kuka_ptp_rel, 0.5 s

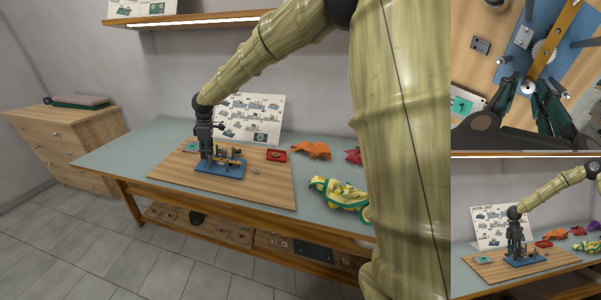R joints 145 4 30 97 -23 -56 139, 730 3 76, -1 0 -100, -98 21 1, 33. Torso joints 396. Base. Head -7 32. Camera 139 -10 466, 84 -10 -54, -12 -99 0

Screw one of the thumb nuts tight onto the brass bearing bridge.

PTP_REL {A1 -7.50, A2 10.01, A3 13.20, A4 0.18, A5 -17.43, A6 -7.56, A7 -50.82}
